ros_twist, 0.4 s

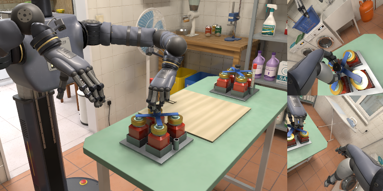R 490 -224 287, 1 0 -100, 94 34 0, 96, tips 15 -12 123, 21 106 124, 4 106 125, -13 107 122, -28 104 102. L 529 84 153, 0 1 -100, -5 100 1, 36, tips 15 -21 124, 24 -73 125, 6 -72 126, -10 -41 63, -21 -39 58. Base. Camera 990 -634 557, -54 74 -39, 81 59 -1

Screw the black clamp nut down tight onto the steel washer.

right_twist: {linear: {x: 0.000, y: 0.000, z: 0.000}, angular: {x: 0.00, y: 0.00, z: 0.00}}
right_gripper: {position: 0.096}
right_thumb: {thumb_x: 0.000, thumb_y: 0.000, thumb_z: 0.000}
right_index: {index_x: 0.000, index_y: 0.000, index_z: 0.000}
right_middle: {middle_x: 0.000, middle_y: 0.000, middle_z: 0.000}
right_ring: {ring_x: 0.000, ring_y: 0.000, ring_z: 0.000}
right_little: {little_x: 0.000, little_y: 0.000, little_z: 0.000}
left_twist: {linear: {x: -0.001, y: -0.001, z: 0.000}, angular: {x: 0.00, y: 0.00, z: 1.63}}
left_gripper: {position: 0.036}
left_thumb: {thumb_x: 0.000, thumb_y: 0.000, thumb_z: 0.000}
left_index: {index_x: 0.000, index_y: 0.000, index_z: 0.000}
left_middle: {middle_x: 0.000, middle_y: 0.000, middle_z: 0.000}
left_ring: {ring_x: 0.000, ring_y: 0.000, ring_z: 0.006}
left_little: {little_x: 0.000, little_y: 0.000, little_z: 0.000}
cmd_vel: {linear: {x: 0.000, y: 0.000}, angular: {z: 0.000}}
